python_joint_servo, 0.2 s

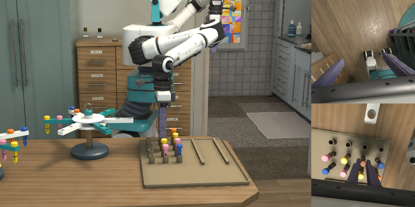R joints 108 2 99 127 81 72 38, 191 -515 73, -1 0 -100, -27 96 0, 20. L joints 139 48 -101 117 130 -98 69, 320 190 292, 0 0 -100, 0 -100 0, 128. Torso joints 356. Base. Camera 495 -2139 620, -19 95 -25, 98 20 0
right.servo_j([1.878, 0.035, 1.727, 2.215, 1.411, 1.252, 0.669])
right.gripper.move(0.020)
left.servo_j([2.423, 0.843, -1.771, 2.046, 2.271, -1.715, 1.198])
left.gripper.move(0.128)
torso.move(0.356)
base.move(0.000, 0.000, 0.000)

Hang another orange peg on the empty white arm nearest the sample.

right.servo_j([1.880, 0.033, 1.724, 2.215, 1.408, 1.254, 0.669])
right.gripper.move(0.000)
